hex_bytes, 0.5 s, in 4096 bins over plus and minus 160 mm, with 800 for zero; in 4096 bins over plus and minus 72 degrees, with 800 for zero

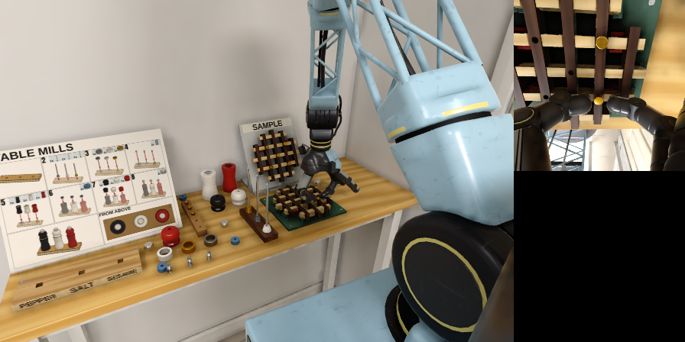R 191 505 820, 5 100 2, 90 -5 43, 18, tips 0 -22 158, 30 121 160, 0 20 160, -30 124 157. Base. Camera 547, 0 44 90, 100 1 0

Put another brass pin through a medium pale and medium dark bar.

80180974A8008007F2E118008008008008077FA800800800800800800800800800
